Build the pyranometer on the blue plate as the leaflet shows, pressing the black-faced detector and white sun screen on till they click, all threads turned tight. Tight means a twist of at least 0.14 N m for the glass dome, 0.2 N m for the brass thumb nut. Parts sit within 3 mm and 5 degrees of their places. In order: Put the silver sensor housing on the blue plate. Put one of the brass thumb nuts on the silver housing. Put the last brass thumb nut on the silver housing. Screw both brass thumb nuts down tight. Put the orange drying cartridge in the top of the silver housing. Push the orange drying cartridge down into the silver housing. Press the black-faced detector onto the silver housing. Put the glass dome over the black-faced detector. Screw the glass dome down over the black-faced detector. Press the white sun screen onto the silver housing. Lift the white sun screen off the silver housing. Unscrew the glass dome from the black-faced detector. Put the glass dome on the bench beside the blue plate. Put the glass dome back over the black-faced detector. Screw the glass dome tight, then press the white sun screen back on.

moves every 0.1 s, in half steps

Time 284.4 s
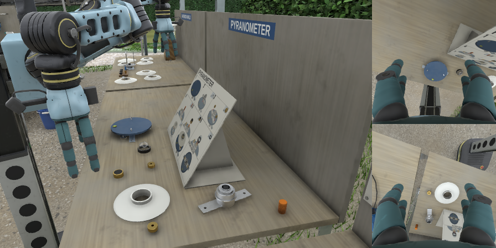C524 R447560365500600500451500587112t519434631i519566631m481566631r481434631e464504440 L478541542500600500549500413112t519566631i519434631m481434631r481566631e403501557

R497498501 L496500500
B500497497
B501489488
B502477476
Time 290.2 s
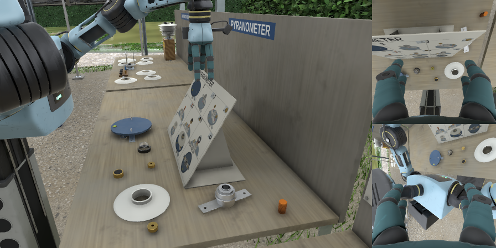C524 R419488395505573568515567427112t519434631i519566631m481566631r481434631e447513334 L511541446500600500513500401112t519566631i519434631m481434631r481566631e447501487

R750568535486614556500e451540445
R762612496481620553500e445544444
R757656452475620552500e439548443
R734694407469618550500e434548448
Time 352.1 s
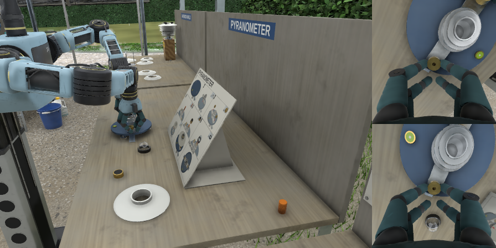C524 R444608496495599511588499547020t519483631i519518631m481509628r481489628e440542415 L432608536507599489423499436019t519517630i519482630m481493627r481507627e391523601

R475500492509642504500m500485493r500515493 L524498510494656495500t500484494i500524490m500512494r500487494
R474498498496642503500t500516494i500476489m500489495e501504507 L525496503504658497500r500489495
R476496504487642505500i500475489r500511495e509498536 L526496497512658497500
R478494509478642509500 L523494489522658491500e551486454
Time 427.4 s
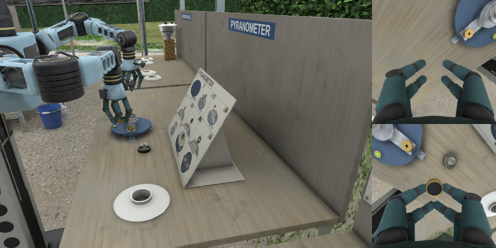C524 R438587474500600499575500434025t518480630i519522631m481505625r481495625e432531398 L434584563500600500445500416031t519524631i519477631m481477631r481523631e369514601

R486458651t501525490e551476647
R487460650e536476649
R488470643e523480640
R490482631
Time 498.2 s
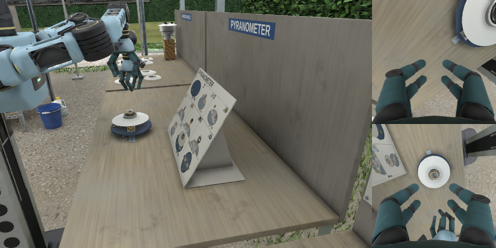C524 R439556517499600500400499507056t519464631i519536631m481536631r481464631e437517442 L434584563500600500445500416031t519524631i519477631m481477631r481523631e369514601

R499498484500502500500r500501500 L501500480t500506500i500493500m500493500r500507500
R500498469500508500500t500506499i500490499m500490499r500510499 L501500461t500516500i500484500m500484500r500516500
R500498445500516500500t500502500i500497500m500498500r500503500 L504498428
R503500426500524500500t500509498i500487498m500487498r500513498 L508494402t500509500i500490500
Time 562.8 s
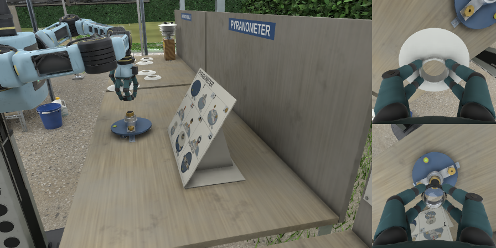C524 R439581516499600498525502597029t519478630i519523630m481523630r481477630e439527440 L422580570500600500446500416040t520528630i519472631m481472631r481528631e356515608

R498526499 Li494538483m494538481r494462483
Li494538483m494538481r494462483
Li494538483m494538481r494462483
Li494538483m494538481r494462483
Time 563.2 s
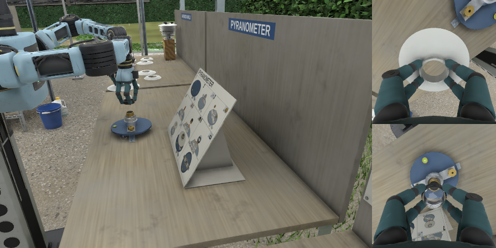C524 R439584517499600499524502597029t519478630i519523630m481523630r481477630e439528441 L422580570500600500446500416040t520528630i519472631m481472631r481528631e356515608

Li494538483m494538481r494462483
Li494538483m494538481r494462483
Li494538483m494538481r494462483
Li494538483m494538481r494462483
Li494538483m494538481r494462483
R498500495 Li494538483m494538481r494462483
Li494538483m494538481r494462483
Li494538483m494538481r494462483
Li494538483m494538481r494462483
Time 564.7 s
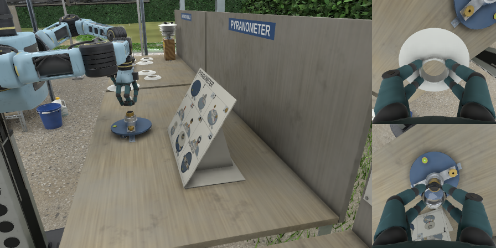C524 R439587516499600499524502597029t519478630i519523630m481523630r481477630e439529440 L422580570500600500446500416040t520528630i519472631m481472631r481528631e356515608

R497558496e501522498 Li494538483m494538481r494462483
R497552496e500516500 Li494538483m494538481r494462483
R497542496 Li494538483m494538481r494462483
R497530496 Li494538483m494538481r494462483
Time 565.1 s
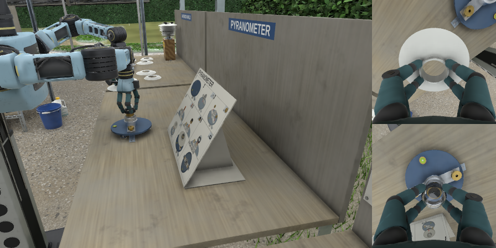C524 R439595516500600499524501597029t519478630i519523630m481523630r481477630e439532441 L422580570500600500446500416040t520528630i519472631m481472631r481528631e356515608

R499524497 Li494538483m494538481r494462483
R499518497 Li494538483m494538481r494462483
R499516497 Li494538483m494538481r494462483
Li494538483m494538481r494462483
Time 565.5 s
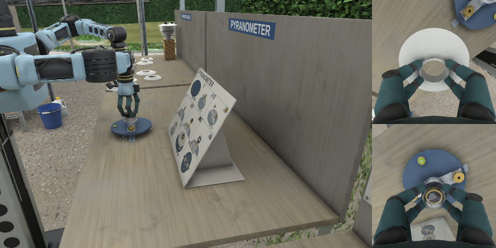C524 R439599516500600499524501597029t519478630i519523630m481523630r481477630e439534441 L422580570500600500446500416040t520528630i519472631m481472631r481528631e355516608

Li494538483m494538481r494462483
Li494538483m494538481r494462483
Li494538484m494538482r494462484
Li494538484m494538482r494462484
Li494538483m494538481r494462483
R499504497499508502500t499521492i501466483m501466483r501533484 Li494538483m494538481r494462483
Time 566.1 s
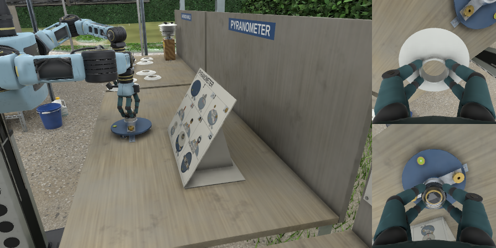C524 R439599516500600499524501597029t519478630i519523630m481523630r481477630e439534441 L421580570500600500446500416040t520528630i519472631m481472631r481528631e356516607

R499504497499548502500t499517494i501471487m501472487r501527488 Li494538483m494538481r494462483
R499504497500594500500t499514496i501475490m501475490r501523491 Li494538483m494538481r494462483
R498504495500632500500t499512497i501478492m501478492r501521493 Li494538483m494538481r494462483
R498504495498652499500t499511497i501481493m501481493r501519493 Li494538483m494538481r494462483
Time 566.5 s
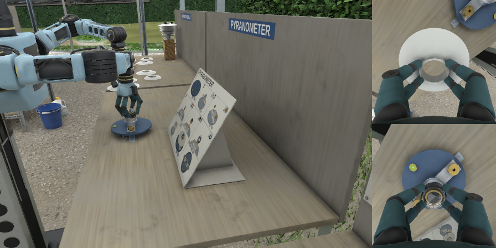C524 R439599516500600500565500576030t519477630i519523630m481523630r481477630e439534441 L422580570500600500446500416040t520528630i519472631m481472631r481528631e356516607

R498504495497658501500t499510497i501482494m501483494r501517494 Li494538483m494538481r494462483
R497504496497662501500t499510498i501483495m501484495r501516495 Li494538483m494538481r494462483
R497504496498662499500t499509498i501484495m501484495r501515495 Li494538483m494538481r494462483
R497504496498662499500i501485495m501485495r501515495 Li494538483m494538481r494462483
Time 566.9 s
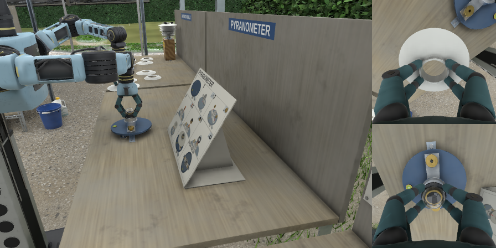C524 R439599516499600499600501502031t519476631i519523630m481523630r481476630e439534441 L422580570500600500446500416040t520528630i519472631m481472631r481528631e356516607

R497504496498662499500t499509498i501485496m501485496r501514496 Li494538483m494538481r494462483
R497504496500662500500i501486496m501486496r501514496 Li494538483m494538481r494462483
R497504496498664499500 Li494538483m494538481r494462483
R497504496498664499500t499508498i501486496m501486496r501514496 Li494538483m494538481r494462483
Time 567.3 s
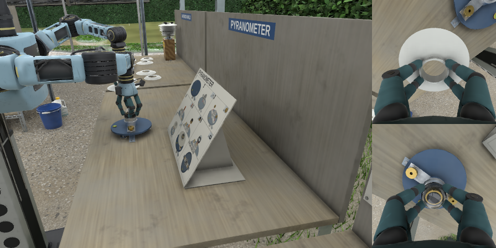C524 R439599516499600500567501425031t519476631i519523631m481523630r481476630e439535440 L422579570500600500446500416040t520528630i519472631m481472631r481528631e356516608

R497504496497664501500i501486496m501486496r501513496 Li494538483m494538481r494462483
R497504496497662501500i501486496m501486496r501513496 Li494538483m494538481r494462483
R496504498500662500500i501486496m501486496r501513496e500500500 Li494538483m494538481r494462483
R496504498498662499500 Li494538483m494538481r494462483
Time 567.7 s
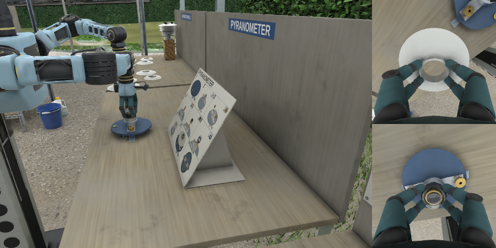C524 R439599516499600500487500401031t519476631i519523631m481523630r481476630e439535440 L422579570500600500446500416040t520528630i519472631m481472631r481528631e356515608

R496504498498662499500 Li494538483m494538481r494462483
R498504499497662501500 Li494538483m494538481r494462483
R498504499497662501500 Li494538483m494538481r494462483
R499504497497662501500 Li494538483m494538481r494462483
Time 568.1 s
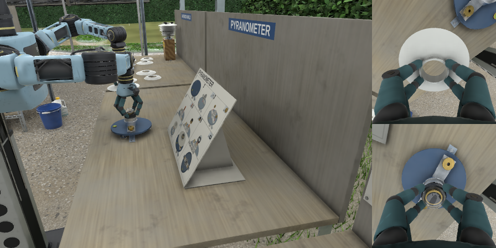C524 R439599516500600500416500445031t519476631i519523631m481523631r481476630e439535440 L422579570500600500446500416040t520528630i519472631m481472631r481528631e356515608

R499504497498664499500 Li494538483m494538481r494462483
R499504497498664499500e500496500 Li494538483m494538481r494462483
R499504497498664499500 Li494538483m494538481r494462483
R499504497500662500500 Li494538483m494538481r494462483
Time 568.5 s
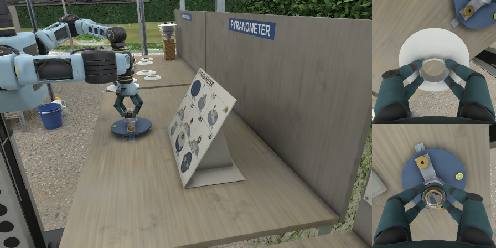C524 R438599516500600500404500528031t519476631i519523631m481523631r481476630e439534440 L421580570500600500446500416040t520528630i519472631m481472631r481528631e356515608

R499504497500662500500 Li494538483m494538481r494462483
R499504497499654502500 Li494538483m494538481r494462483
R499504497499614502500 Li494538483m494538481r494462483
R499504497499568502500 Li494538483m494538481r494462483
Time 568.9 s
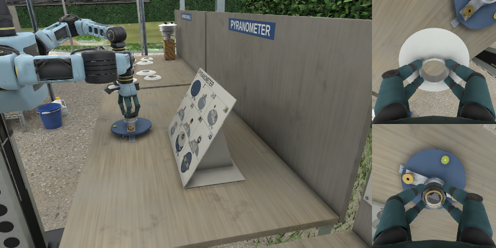C524 R439599516500600500448500586031t519476631i519523631m481523631r481476630e439534441 L422579570500600500446500416040t520528630i519472631m481472631r481528631e356515607

Li494538483m494538481r494462483
R499504497500512500500 Li494538483m494538481r494462483
Li494538483m494538481r494462483
Li494538483m494538481r494462483
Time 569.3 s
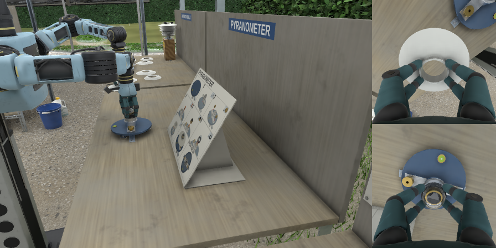C524 R439599516500600500455500590031t519476631i519523631m481523631r481476630e439534441 L421579570500600500446500416040t520528630i519472631m481472631r481528631e356515607

Li494538483m494538481r494462483
Rt500506499i501490497m501490497r501510497 Li494538483m494538481r494462483
R499504497500496500500t500502499i500496499m500496499r500503499 Li494538483m494538481r494462483
R499504497500486500500t500499500i500501500m500501500r500499500 Li494538483m494538481r494462483
R499504497500446500500t500497500i500503500m500503500r500497500 Li494538483m494538481r494462483
R499502497502402501500t500495500i500505500m500505500r500496500 Li494538483m494538481r494462483
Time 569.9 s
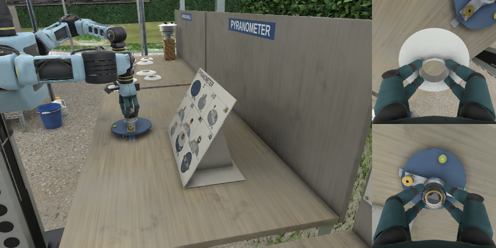C524 R439599516500600500449500586035t519474631i519526631m481525631r481474630e439534441 L422580570500600500446500416040t520528630i519472631m481472631r481528631e356515607

R499500497502366501500 Li494538483m494538481r494462483
R497496496502348501500 Li494538483m494538481r494462483
R497494496502342501500m500502500 Li494538483m494538481r494462483
R497494496502340501500t500499500i500501500r500499500 Li494538483m494538481r494462483
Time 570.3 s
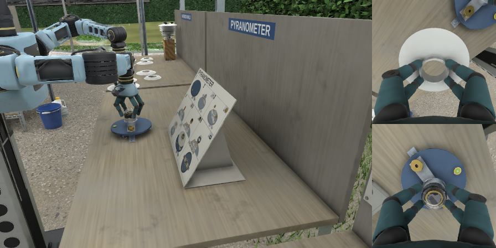C524 R439599516499600500404499529042t519471631i519529631m481529631r481471630e439535440 L422579570500600500446500416040t520528630i519472631m481472631r481528631e355515608

R499494497502340501500r500498501 Li494538483m494538481r494462483
R499496497502340501500 Li494538483m494538481r494462483
R499496497502340501500i500501501 Li494538483m494538481r494462483
R496498498502340501500 Li494538483m494538481r494462483
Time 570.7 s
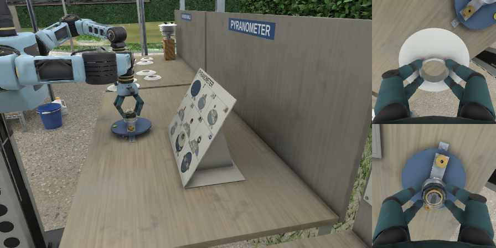C524 R439599516499600500415499447044t519470630i519530631m481530631r481469631e439535440 L422579570500600500446500416040t520528630i519472631m481472631r481528631e355515608

R496498498503340499500i500501500 Li494538483m494538481r494462483
R497498496503340499500 Li494538483m494538481r494462483
R499498497503340499500 Li494538483m494538481r494462483
R499498497502340501500 Li494538483m494538481r494462483
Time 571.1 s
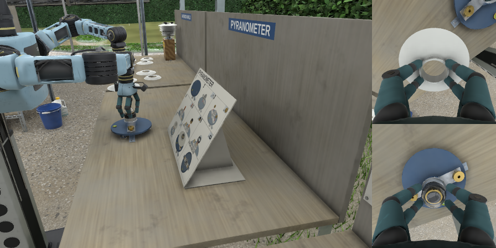C524 R438599516499600500485500401045t519470630i519531631m481530631r481469631e439535440 L422579570500600500446500416040t520528630i519472631m481472631r481528631e355515608

R499500497502340501500e500492500 Li494538483m494538481r494462483
R499500497502340501500 Li494538483m494538481r494462483
R499500497502340501500 Li494538483m494538481r494462483
R499500497502340501500 Li494538483m494538481r494462483
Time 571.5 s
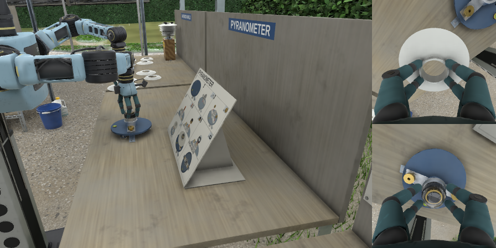C524 R439599516499600499564500423045t519470630i519531631m481530631r481469631e439534441 L422579570500600500446500416040t520528630i519472631m481472631r481528631e356515608

R499500497502340501500 Li494538483m494538481r494462483
R499498497504340502500 Li494538483m494538481r494462483
R499498497504340502500 Li494538483m494538481r494462483
R499498497502340501500 Li494538483m494538481r494462483
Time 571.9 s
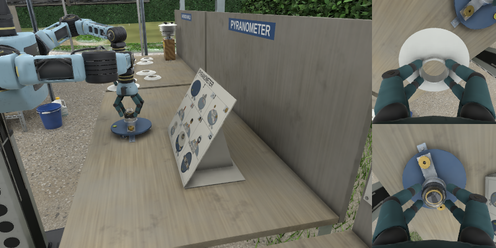C524 R439599516499600499600501498045t519470630i519531631m481530631r481469631e439534440 L422580570500600500446500416040t520528630i519472631m481472631r481528631e356515608

R499500497502340501500 Li494538483m494538481r494462483
R497500496502340501500 Li494538483m494538481r494462483
R499500497502340501500 Li493538483m494538481r494462483
R499498497502348501500 Li493538483m494538481r493462483
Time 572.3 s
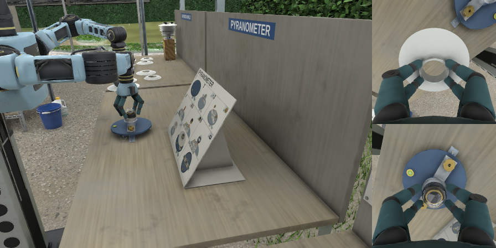C524 R439599516499600499567501574045t519470630i519531631m481530631r481469631e439535440 L422580570500600500446500416040t520528630i519472631m481472631r481528631e356515608

R499498497502388501500 Li493538483m494538481r493462483
R498498499502434501500 Li493538483m494538481r493462483
Li493538483m494538481r493462483
Li493538483m494538481r493462483
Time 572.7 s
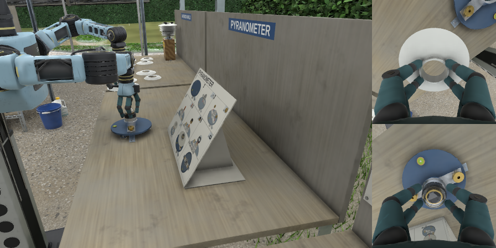C524 R439599516499600500525501597045t519470630i519531631m481530631r481469631e439535440 L422580570500600500446500416040t520528630i519472631m481472631r481528631e356515608

Li493538483m494538481r493462483
Li493538483m494538481r493462483
Rt500504500i500495500m500496500r500505500 Li493538483m494538481r493462483
R497500496500504500500 Li493538483m494538481r493462483
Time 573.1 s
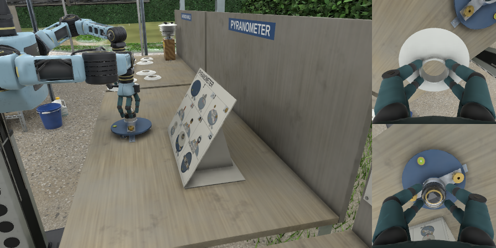C524 R439599516499600500524501597041t519472631i519529631m481528631r481471631e439535440 L422580570500600500446500416040t520528630i519472631m481472631r481528631e356515608

R497500496500516500500t500504501i500495500m500496501r500505500 Li493538483m494538481r493462483
R497500496500554500500t500504501i500495500m500496501r500505500 Li493538483m494538481r493462483
R499498497498598499500t499500500i500499500m500499500r500502500 Li493538483m494538481r493462483
R499498497498634499500t500503499i500495499m500494499r500506499 Li493538483m494538481r493462483
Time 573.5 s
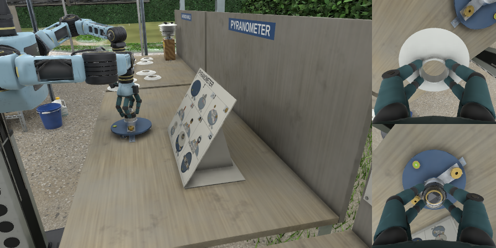C524 R438599516499600500552501586035t519474631i519525631m481526631r481475631e439535440 L422580570500600500446500416040t520528630i519472631m481472631r481528631e356515608

R499498497498650499500t500506498i500489497m500489497r500511497 Li493538483m494538481r493462483
R499500497498658499500t500509498i500486496m500485496r500515496e500496500 Li493538483m494538481r493462483
R499498497498660499500t500508498r500514495 Li493538483m494538481r493462483
R497498496498660499500m500487496 Li493538483m494538481r493462483
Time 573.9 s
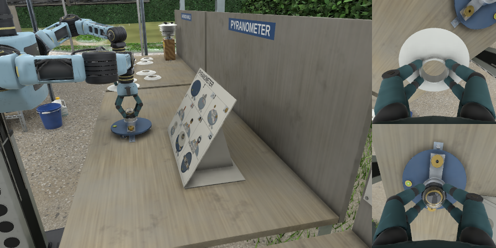C524 R439599516499600500598501519031t519476631i519524631m481524631r481476631e439535440 L422579570500600500446500416040t520528630i519472631m481472631r481528631e356515608

R497498496498660499500 Li493538483m494538481r493462483
R497498496498660499500 Li493538483m493538481r493462483
R497498496498660499500 Li493538483m493538481r493462483
R497498496498660499500 Li493538483m493538481r493462483
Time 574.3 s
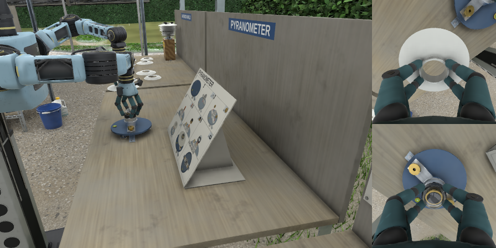C524 R439599516499600500579501439031t519476631i519524631m481524631r481476631e439535440 L422580570500600500446500416040t520528630i519472631m481472631r481528631e356515608

R497498496498660499500 Li493538483m493538481r493462483
R497498496498660499500 Li493538483m493538481r493462483
R497498496498660499500 Li493538483m493538481r493462483
R497498496498660499500 Li493538483m493538481r493462483
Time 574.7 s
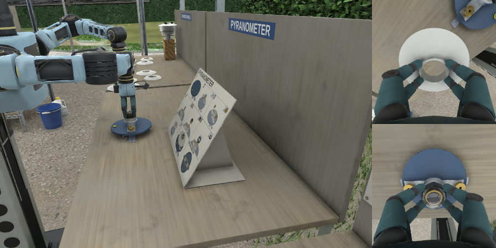C524 R439599516499600500506500400031t519476631i519524631m481524631r481476631e439535440 L422580570500600500446500416040t520528630i519472631m481472631r481528631e356515608

R497498496498660499500e500494504 Li493538483m493538481r493462483
R497498496497660501500 Li493538483m493538481r493462483
R497498496497660501500 Li493538483m493538481r493462483
R499498497497660501500 Li493538483m493538481r493462483
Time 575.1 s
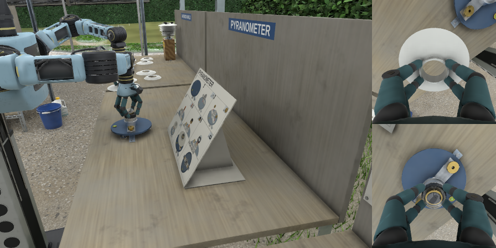C524 R439599516499600500429499430031t519476631i519524631m481524631r481476631e439534440 L422580570500600500446500416040t520528630i519472631m481472631r481528631e355515608

R499498497498660499500 Li493538483m493538481r493462483
R499498497498660499500 Li493538483m493538481r493462483
R499498497498660499500 Li493538483m493538481r493462483
R499498497498660499500 Li493538483m493538481r493462483
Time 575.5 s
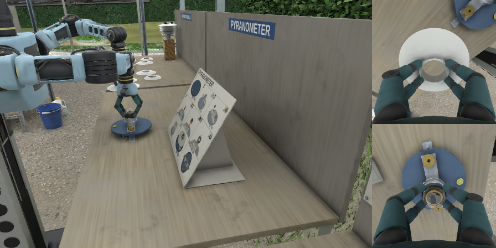C524 R439599516500600500400500507031t519476630i519524631m481524631r481476631e439534440 L422579570500600500446500416040t520528630i519472631m481472631r481528631e355515608

R499498497498662499500 Li493538483m493538481r493462483
R499498497500662500500 Li493538483m493538481r493462483
R499498497500654500500 Li493538483m493538481r493462483
R499498497500612500500 Li493538483m493538481r493462483
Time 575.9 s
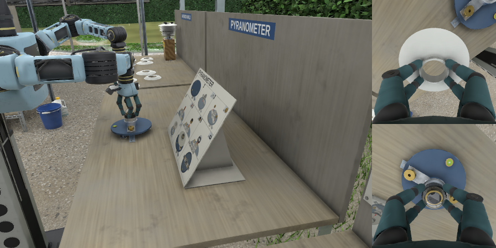C524 R439599516500600500439500579031t519476630i519524631m481524631r481476631e439535440 L422580570500600500446500416040t520528630i519472631m481472631r481528631e355515608

R499498497500566500500 Li493538483m493538481r493462483
Li493538483m493538481r493462483
Li493538483m493538481r493462483
Li493538483m493538481r493462483
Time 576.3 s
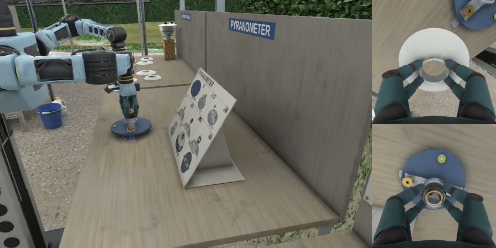C524 R439599516499600500456500590031t519476630i519524631m481524631r481476630e439535440 L422580570500600500446500416040t520528630i519472631m481472631r481528631e355515608

Li493538483m493538481r493462483
Rt500505498i500490497m500490497r500510497 Li493538483m493538481r493462483
R499498497500496500500t500502499i500497499m500497499r500503499 Li493538483m493538481r493462483
R499498497500486500500t500499500i500501500m500501500r500499500 Li493538483m493538481r493462483
R499498497500446500500t500497500i500503500m500503500r500497500 Li493538484m493538482r493462484
R499498497502402501500t500495500i500504500m500505500r500495500 Li493538484m493538482r493462484
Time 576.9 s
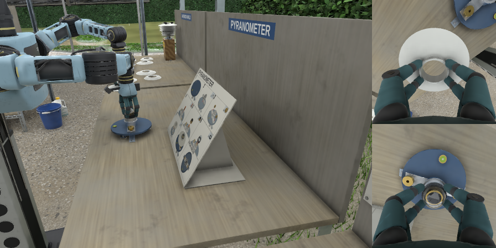C524 R439599516499600500449500586035t519475630i519526631m481526631r481474631e439535440 L422580570500600500446500416040t520528630i519472631m481472631r481528631e356515607

R496498498502366501500m500504500 Li493538483m493538481r493462483
R497498496502348501500i500502500r500498500 Li493538483m493538481r493462483
R497498496502342501500r500499500 Li493538483m493538481r493462483
R499498497502340501500t500499501i500501500m500501500r500499500 Li493538483m493538481r493462483
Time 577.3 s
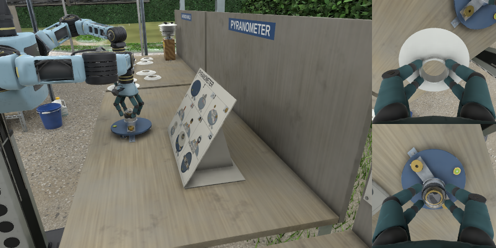C524 R439599516499600500404499529042t519471630i519529631m481530631r481471631e439535440 L422580570500600500446500416040t520528630i519472631m481472631r481528631e356515608

R499500497502340501500i500501500 Li493538483m493538481r493462483
R498500499502340501500e500492500 Li493538484m493538482r493462484
R496500498503340499500 Li493538484m493538482r493462484
R497498496503340499500 Li493538483m493538481r493462483
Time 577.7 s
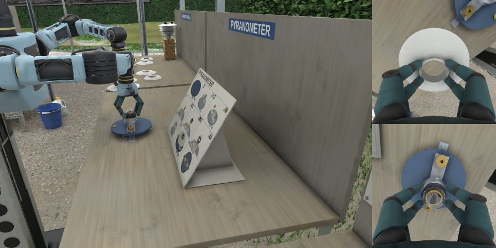C524 R439599516499600500415499447044t519470631i519530631m481530631r481470631e439534441 L422580570500600500446500416040t520528630i519472631m481472631r481528631e355516608

R497498496502340501500 Li493538483m493538481r493462483
R499498497502340501500 Li493538483m493538481r493462483
R499500497502340501500 Li493538483m493538481r493462483
R499500497502340501500 Li493538484m493538482r493462484
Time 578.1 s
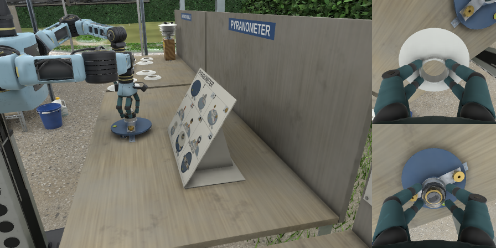C524 R438599516499600499485499401044t519470631i519530631m481530631r481470631e439534441 L422579570500600500446500416040t520528630i519472631m481472631r481528631e355516608

R499500497502340501500 Li493538484m493538482r493462484
R499498497502340501500 Li493538483m493538481r493462483
R499498497504340502500 Li493538483m493538481r493462483
R499498497504340502500 Li493538483m493538481r493462483
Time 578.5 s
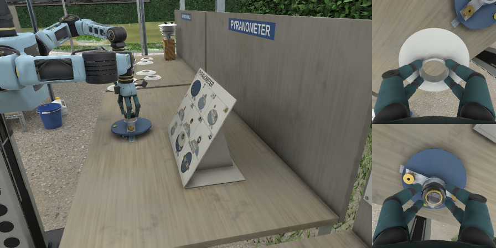C524 R439599516499600499564500423044t519470631i519530631m481530631r481470631e439535441 L422580570500600500446500416040t520528630i519472631m481472631r481528631e355516608

R499498497504340502500 Li493538483m493538481r493462483
R499498497502340501500 Li493538484m493538482r493462484
R499500497503340499500 Li493538484m493538482r493462484
R499500497503340499500 Li493538483m493538481r493462483
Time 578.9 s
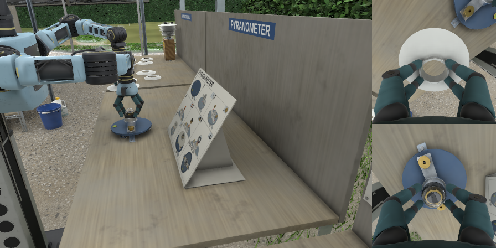C524 R439599516499600499600501498044t519470631i519530631m481530631r481470631e439535440 L422580570500600500446500416040t520528630i519472631m481472631r481528631e355516608

R499500497502340501500 Li493538483m493538481r493462483
R499498497502340501500e500492500 Li493538483m493538481r493462483
R499498497502340501500 Li493538484m493538482r493462484
R498498499502348501500 Li493538484m493538482r493462484
